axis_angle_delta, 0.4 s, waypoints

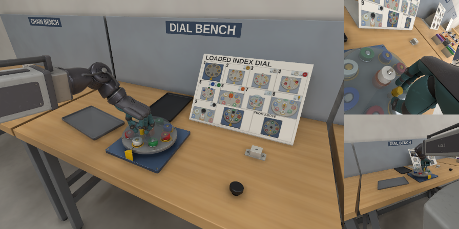R 604 -179 88, 0 0 -100, 43 -90 0, 23, tips 15 29 122, 24 67 123, 7 67 123, -8 30 74, -18 31 66. Base. Camera 138 -590 494, 74 45 -50, 50 -86 -3

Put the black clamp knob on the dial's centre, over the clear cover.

position: 0.0 0.0 7.8; gripper: 2.3; thumb: 0.0 0.0 0.0; index: 0.0 0.0 0.0; middle: 0.0 0.0 0.0; ring: -0.1 0.1 0.3; little: 0.0 0.1 0.4
base: 0.0 0.0 0.0
